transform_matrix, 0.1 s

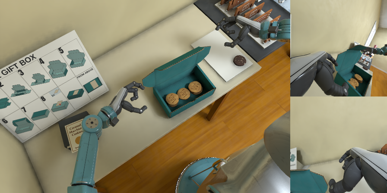R 529 -223 181, 21 85 -49, 98 -20 7, 41, tips 15 9 117, 15 85 118, 6 44 75. L 485 157 130, -32 -84 -45, -90 41 -12, 41, tips 15 -8 117, 15 -85 118, 7 -44 74. Base. Camera 162 284 900, 38 -16 -91, -50 -86 -6
right matrix: 0.039 0.976 0.212 0.529 0.495 -0.203 0.845 -0.223 0.868 0.072 -0.491 0.181; gripper: 0.041; thumb: 0.015 0.009 0.117; index: 0.015 0.085 0.118; middle: 0.006 0.044 0.075
left matrix: -0.287 -0.905 -0.315 0.485 -0.367 0.408 -0.836 0.157 0.885 -0.124 -0.449 0.130; gripper: 0.041; thumb: 0.015 -0.008 0.117; index: 0.015 -0.085 0.118; middle: 0.007 -0.044 0.074
base: 0.000 0.000 0.000

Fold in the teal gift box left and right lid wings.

right matrix: 0.073 0.983 0.170 0.531 0.408 -0.185 0.894 -0.217 0.910 0.004 -0.415 0.175; index: 0.016 0.085 0.117; middle: 0.006 0.043 0.075
left matrix: -0.166 -0.951 -0.263 0.489 -0.321 0.304 -0.897 0.161 0.932 -0.064 -0.356 0.133; thumb: 0.015 -0.008 0.116; index: 0.015 -0.086 0.118; middle: 0.006 -0.044 0.074
